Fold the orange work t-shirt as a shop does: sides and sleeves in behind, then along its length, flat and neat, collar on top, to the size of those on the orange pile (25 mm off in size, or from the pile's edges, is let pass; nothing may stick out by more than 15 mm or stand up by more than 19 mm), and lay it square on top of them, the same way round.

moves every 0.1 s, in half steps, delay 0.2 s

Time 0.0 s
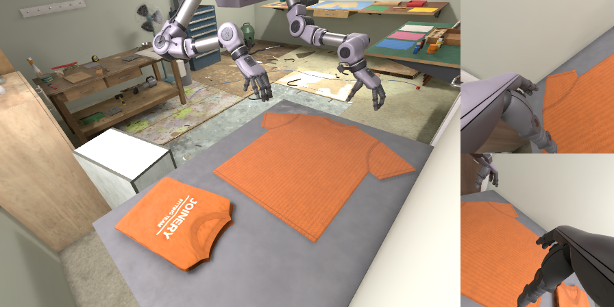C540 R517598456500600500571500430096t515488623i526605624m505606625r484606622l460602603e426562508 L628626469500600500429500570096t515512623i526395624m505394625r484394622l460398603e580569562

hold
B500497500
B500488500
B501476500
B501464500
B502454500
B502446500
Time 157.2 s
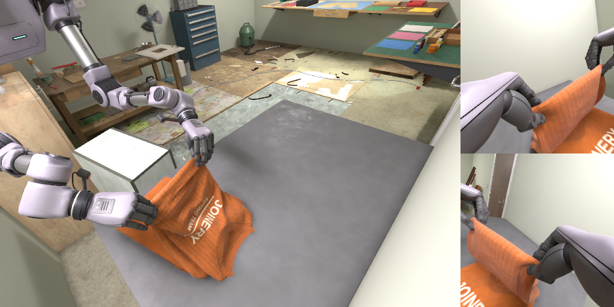C540 R439618337542587527591462482003t519533625i521552626m505551626r489547622l472548610e329586371 L464619384502587450435539565006t513469625i521448626m505448628r489451622l472452609e374585455

R531498486 L530498488500498500500 B483501499
R531498484 L529498487 B484501499
R527500487 L528500489 B485500499
R527498487 L530500488 B485500499
R525498486 L526500488 B485500499
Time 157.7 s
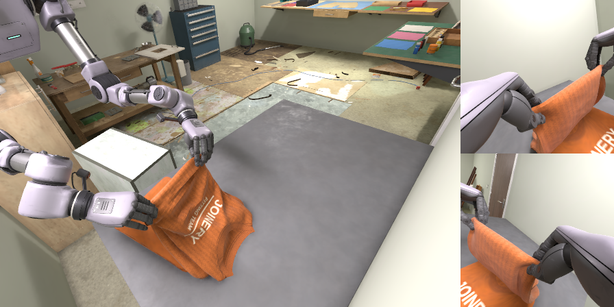C540 R439619338542587527591462483003t519533625i521552626m505551626r489547622l472548610e329581370 L464619384501587450435539565006t513469625i521448626m505448628r489451622l472452609e375581456

R524500488 L524498490 B486500500
R522500489 L522498491 B488500500
R522498489 L520500491 B489500499
R520500490 L518500492 B490500499
R514500491 L515500493 B491500499
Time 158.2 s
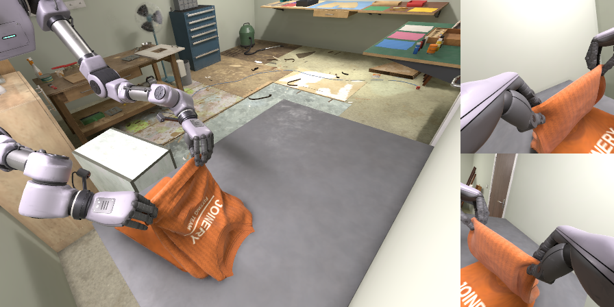C540 R439619338542587527591462482003t519533625i521552626m505551626r489547622l472548610e329575369 L464619384501587450435539565006t513469625i521448626m505448628r489451622l472452609e376575456

R513500494 L513498496 B493500500
R511500494 L511498496 B494500500
R509498495 L511498496 B495500500
R505498496 L505500496 B496500500
L504500499
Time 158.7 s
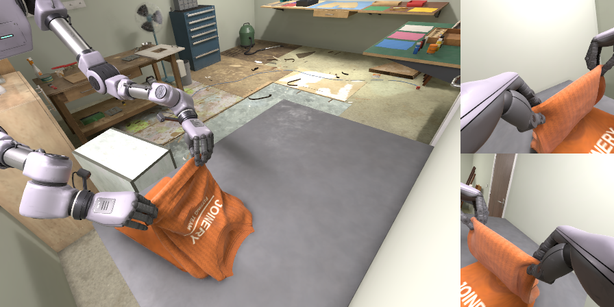C540 R439619338542587527591462482003t519533625i521552626m505551626r489547622l472548610e329573369 L464619384501587450435539565006t513469625i521448626m505448628r489451622l472452609e376572457

hold
hold
hold
hold
R500500500 L500500500
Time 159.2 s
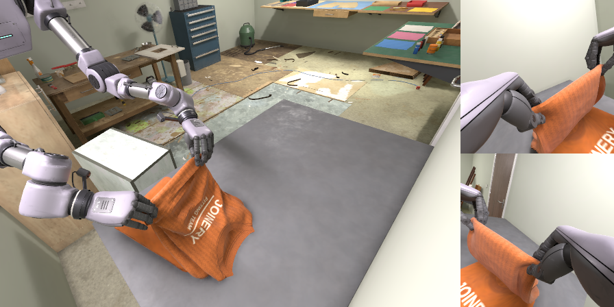C540 R439618338542587527591462482003t519533625i521552626m505551626r489547622l472548610e329572369 L464619384502587450435539565006t513469625i521448626m505448628r489451622l472452609e376571457

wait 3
R490500503499500498500 L489500506
R482502508 L479500513499498498500
R473506513499500498500 L472502517
R473504513 L473502515
R473504513497500499500 L475502514499500498500
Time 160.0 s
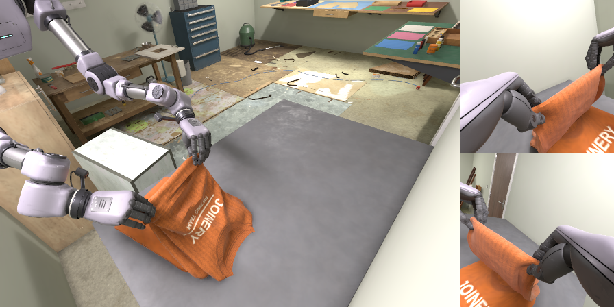C540 R436619339543586526590461482003t519533625i521552626m505551626r489547622l472548610e325575371 L460619386503587450435539565006t513469625i521448626m505448628r489451622l472452609e371575458

R473504515 L471506515
R471508515 L469508516
R471508515499500498500 L471508515499500498500
R469508516 L471508515
R467510517 L470510518
